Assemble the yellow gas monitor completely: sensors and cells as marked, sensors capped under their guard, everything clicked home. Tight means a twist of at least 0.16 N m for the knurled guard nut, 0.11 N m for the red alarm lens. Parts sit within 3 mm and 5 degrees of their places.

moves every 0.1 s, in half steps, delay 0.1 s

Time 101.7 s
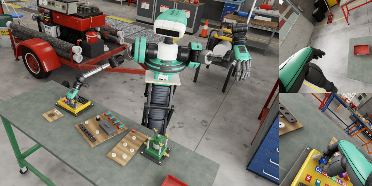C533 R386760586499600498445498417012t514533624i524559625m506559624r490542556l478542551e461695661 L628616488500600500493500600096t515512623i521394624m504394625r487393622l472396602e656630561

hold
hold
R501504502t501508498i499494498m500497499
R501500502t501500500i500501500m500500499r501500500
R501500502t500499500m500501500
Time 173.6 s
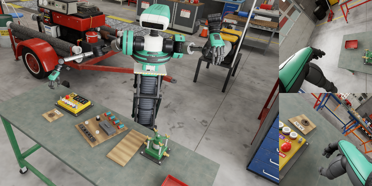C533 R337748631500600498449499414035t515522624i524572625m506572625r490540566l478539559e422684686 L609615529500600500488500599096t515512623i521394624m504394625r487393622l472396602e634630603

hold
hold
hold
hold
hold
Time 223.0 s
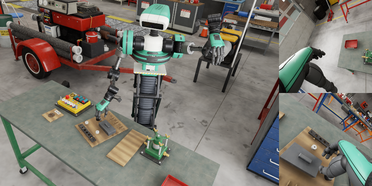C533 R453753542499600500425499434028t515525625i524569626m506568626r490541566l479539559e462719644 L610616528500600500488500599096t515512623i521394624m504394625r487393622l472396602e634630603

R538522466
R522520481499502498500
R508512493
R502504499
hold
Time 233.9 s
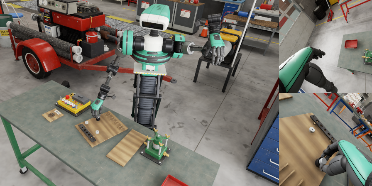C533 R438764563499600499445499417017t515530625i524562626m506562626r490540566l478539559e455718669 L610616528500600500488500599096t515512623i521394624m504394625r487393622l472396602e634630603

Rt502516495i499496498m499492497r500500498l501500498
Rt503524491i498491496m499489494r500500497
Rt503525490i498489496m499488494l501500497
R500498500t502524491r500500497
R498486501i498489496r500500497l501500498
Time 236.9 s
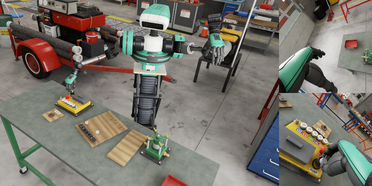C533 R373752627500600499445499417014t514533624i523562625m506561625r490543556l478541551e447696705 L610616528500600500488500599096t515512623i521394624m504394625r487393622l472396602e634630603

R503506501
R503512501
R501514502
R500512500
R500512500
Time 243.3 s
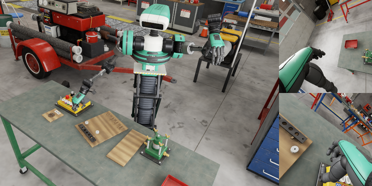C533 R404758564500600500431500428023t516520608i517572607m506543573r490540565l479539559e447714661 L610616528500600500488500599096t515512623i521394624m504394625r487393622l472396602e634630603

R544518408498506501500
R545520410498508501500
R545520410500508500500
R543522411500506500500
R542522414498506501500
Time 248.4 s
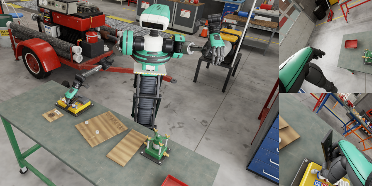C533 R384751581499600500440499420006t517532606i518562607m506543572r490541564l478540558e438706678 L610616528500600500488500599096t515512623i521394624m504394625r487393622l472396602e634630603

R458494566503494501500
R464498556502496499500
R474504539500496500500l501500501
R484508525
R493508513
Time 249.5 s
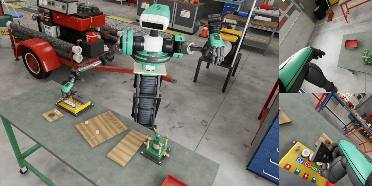C533 R374751596498600501444499417006t517532607i518562607m506543572r490541564l479540558e437703685 L610616528500600500488500599096t515512623i521394624m504394625r487393622l472396602e634630603

Rm500500497r500500497l500500498
Rm500500497r500500497l500500498
Rm500500497r500501498l500500498
Rr500501498l500501498
R500496496503500501500
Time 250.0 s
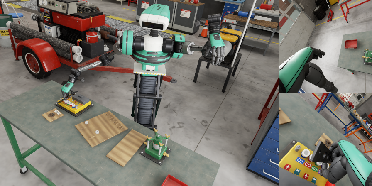C533 R374751596498600501444499417006t517532606i518561607m506544568r490541560l478540554e437703685 L610616528500600500488500599096t515512623i521394624m504394625r487393622l472396602e634630603

R500488491506498506500
R502482483508498511500
R506478474511500517500
R518474465513500520500
R533474460515502524500
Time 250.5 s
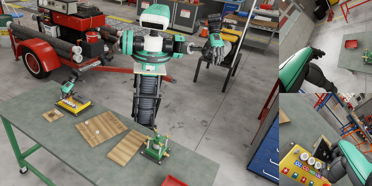C533 R376747591486599509445500417005t518533606i518561607m506544567r490541559l478541554e435702682 L610616528500600500488500599096t515512623i521394624m504394625r487393622l472396602e634630603

R546478455515504524500
R560482452518506524500
R571486450520508524500e491506455
R576492452518510524500e494506447
R578498455517510523500
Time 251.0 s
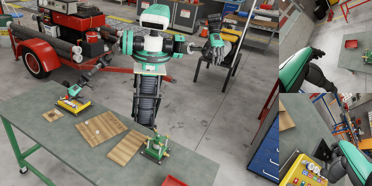C533 R391743579466590526440500420005t518533606i518561607m506544567r490541559l478541554e434704671 L610616528500600500488500599096t515512623i521394624m504394625r487393622l472396602e634630603

R579502457518508520500
R580504459517508518500
R583508460517510518500
R583512460512510514500
R582516463509510509500t499503499m500501499
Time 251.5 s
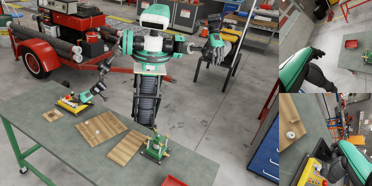C533 R410743570454579540433499426005t518533606i518561607m506544567r490541559l478541554e438708656 L610616528500600500488500599096t515512623i521394624m504394625r487393622l472396602e634630603

R581520465507508505500
R579524466504508503500
R578528467500510500500
R576534468499510498500
R572540470499510498500
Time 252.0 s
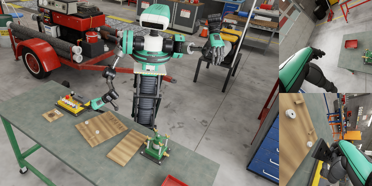C533 R431750561456576547427499432006t517533606i518561607m507545566r490541559l478541554e451713640 L610616528500600500488500599096t515512623i521394624m504394625r487393622l472396602e634630603

R567546473500510500500
R555548479498508501500
R542548484498506501500
R527542490499504498500
R514532492499504498500
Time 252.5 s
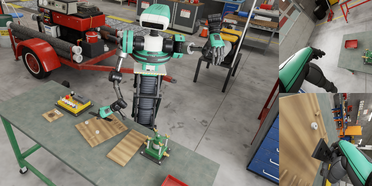C533 R447763555460576550421499438006t517533606i518561607m507545566r490541559l478541554e466714629 L610616528500600500488500599096t515512623i521394624m504394625r487393622l472396602e634630603

R505522497
hold
R500502500
hold
hold
R502506499
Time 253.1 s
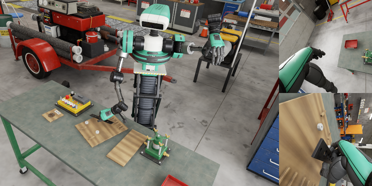C533 R447766555460577551421499439006t517533606i518561607m507545566r490541559l478541554e468714628 L610616528500600500488500599096t515512623i521394624m504394625r487393622l472396602e634630603

R505514497
R507520496
R509522495
R507520496
R507518496
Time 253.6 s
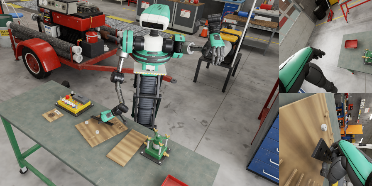C533 R449771554460577551421499439006t517533606i518561607m507545566r490541559l478541554e470714626 L610616528500600500488500599096t515512623i521394624m504394625r487393622l472396602e634630603

R504512498
R500508500t499502499
R498506501t500501500i500499500
Rt500499500i500501500
Rt500499500
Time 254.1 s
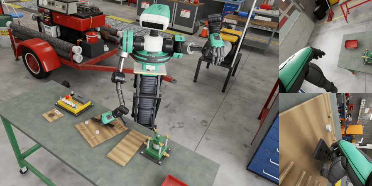C533 R449774554460577551421499439006t517532606i518562608m507545566r490541559l478541554e471714626 L610616528500600500488500599096t515512623i521394624m504394625r487393622l472396602e634630603

Rt500498500i500502500
Rt500497500i500503500
Rt500494500i499506500m500500501r500500501l500500501
Rt499489501i498513499m500499504r500500502l500500502
Rt498489501i497516499m500498505l500500503
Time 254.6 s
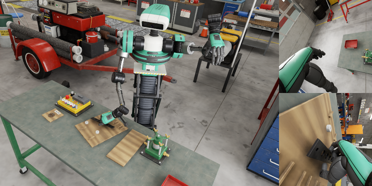C533 R449774554460577551421499439014t517527607i518567608m507545567r490541560l478541554e471714626 L610616528500600500488500599096t515512623i521394624m504394625r487393622l472396602e634630603

Rt498492500i498515499m500499507r500500502l500500502
Rt499496499m499500506r500500502l500500502
Rt500499499
Ri500496501m500501501r500500502
Rt501500500i501494501m500500499r500500502l500500501
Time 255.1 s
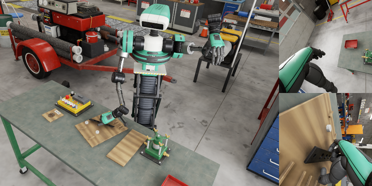C533 R449774554460577551421499439031t515517606i515583607m506543576r490541563l478541557e471714626 L610616528500600500488500599096t515512623i521394624m504394625r487393622l472396602e634630603

hold
Rr500500502l500499501
R499500498r500499502l501498502
R498500496i500499500
R496498497
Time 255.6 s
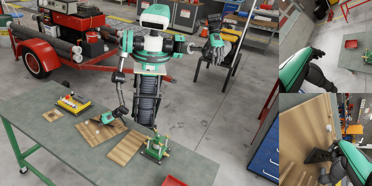C533 R449774553460577551421499439028t516517607i516578608m506543574r490541566l478539559e471713625 L610616528500600500488500599096t515512623i521394624m504394625r487393622l472396602e634630603

R496498497
R494500497
R494500497
R495500496
R495498496
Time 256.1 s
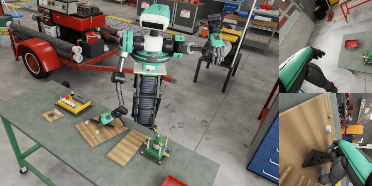C533 R448774553461577551421499439028t516517607i516577608m506543574r490540566l479539560e471713624 L610616528500600500488500599096t515512623i521394624m504394625r487393622l472396602e634630603

hold
hold
R500500500
hold
hold
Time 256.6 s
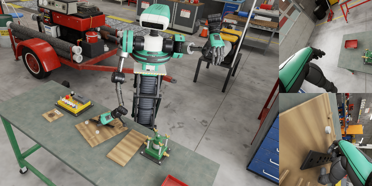C533 R447774552461577551421499439028t516517607i516577608m506543574r490540566l479539560e471713624 L610616528500600500488500599096t515512623i521394624m504394625r487393622l472396602e634630603

R499500498
R498500496
R499500494
R499498494
R497498495
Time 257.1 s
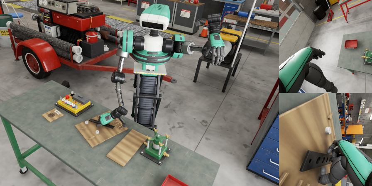C533 R447774551461577551421499439028t516517607i516577608m506543574r490540566l479539560e471712623 L610616528500600500488500599096t515512623i521394624m504394625r487393622l472396602e634630603

R498496496
R499492498
R500488500
R499490503495496496500
R498490501491488487500
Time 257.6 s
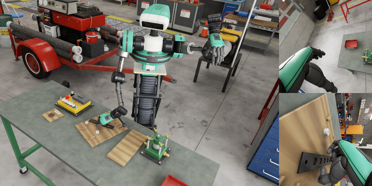C533 R447772550461577550421499439028t516517607i516577608m506543574r490540566l479539560e470713624 L610616528500600500488500599096t515512623i521394624m504394625r487393622l472396602e634630603

R497490504487482480500
R497490504483480477500e455516556
R497490504480478476500
R496490502482478476500
R496492502482478476500
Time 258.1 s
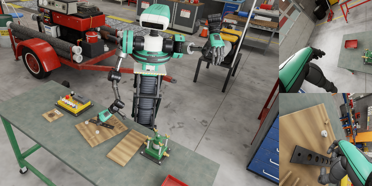C533 R447770550469590532433504425028t516517607i516577608m506543574r490540566l479539560e460716638 L610616528500600500488500599096t515512623i521394624m504394625r487393622l472396602e634630603

R496496502480478476500
R497498504480478476500
R496498502482478476500
R498500501482478476500
R496502502482478476500
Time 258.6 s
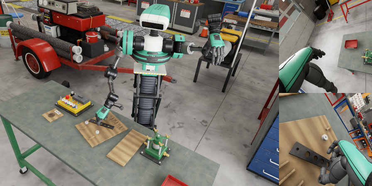C533 R447769550485598512451503413028t516517607i516577608m506543574r490540566l479539560e451716652 L610616528500600500488500599096t515512623i521394624m504394625r487393622l472396602e634630603

R496504502484480479500
R498502501486484483500
hold
R500500500498498496500
hold
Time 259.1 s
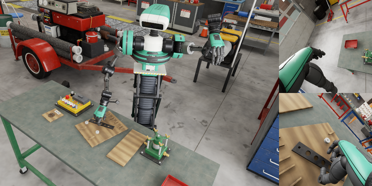C533 R447770549499600500464499407028t516517607i516577608m506543574r490540566l479539560e447714657 L610616528500600500488500599096t515512623i521394624m504394625r487393622l472396602e634630603

hold
R497506504
R497514506499502498500
R498520505
R501520502t500503500i500497500
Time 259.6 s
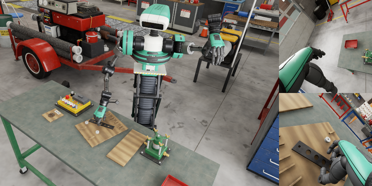C533 R447772550500600500463500407028t516517607i516577608m506543574r490540566l479539560e447715658 L610616528500600500488500599096t515512623i521394624m504394625r487393622l472396602e634630603

R500516500t501509500i501492500
R500512500t501509500
Rt500502499i500498499m500500499r500500499l500501499
Rt500502499i500497499m500500497r500500497l500500497
R501504502t500500499i500499499
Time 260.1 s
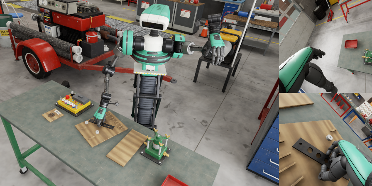C533 R447775550500600499463499407018t517524606i517571607m506543574r490540566l479539559e448715658 L610616528500600500488500599096t515512623i521394624m504394625r487393622l472396602e634630603

Rt500502499i500497499m500500497r500500497l500500497
Rt500503500i500497500m500500497r499501498
Rr499501498l500501498
hold
Ri500497499
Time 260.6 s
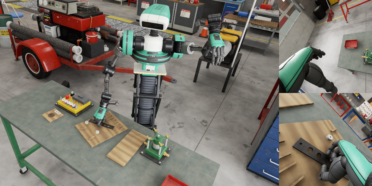C533 R447775550500600499463499407017t517525606i517570607m506543569r490541561l478540555e448715658 L610616528500600500488500599096t515512623i521394624m504394625r487393622l472396602e634630603

R500502500t501503499
R500498500i501496499
R500492500
R500482500t500505499i500495499m500501498r500500499
R498472501i501495499r500501498l501501499
R490460507t500507498i501494498m501500497l501501498
R476450515502502499500i501493498m501500498r500501498
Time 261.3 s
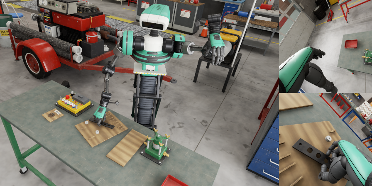C533 R447771550500600499463500407017t517525607i517569607m506544567r490541560l479540555e446714659 L610616528500600500488500599096t515512623i521394624m504394625r487393622l472396602e634630603

R459446525502504499500t501508497m500500498r500501498l500500498
R443446533502504499500t501509497i501492497m500501498r500501498
R435450540502506499500
R430456542500506500500i502491497m500501498r500501498l500501499
R427462546500506500500
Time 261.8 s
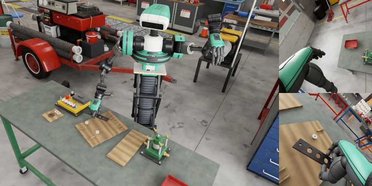C533 R433757558501600500459500409017t517525606i517569608m507545564r490543558l478541552e438708668 L610616528500600500488500599096t515512623i521394624m504394625r487393622l472396602e634630603

R425466547502506499500
R424470545502506499500
R424474545500506500500
R424478548501506502500
R424480548503508501500
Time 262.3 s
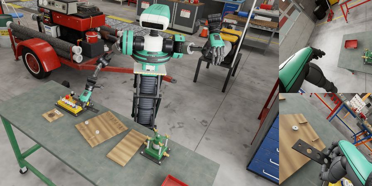C533 R413749570501600500455501411018t517525607i518569608m506545563r490543556l478542551e432700678 L610616528500600500488500599096t515512623i521394624m504394625r487393622l472396602e634630603

R424482548502508499500
R422486549502506499500
R422490549501506502500
R421492547501508502500e493480520
R422500549502508499500
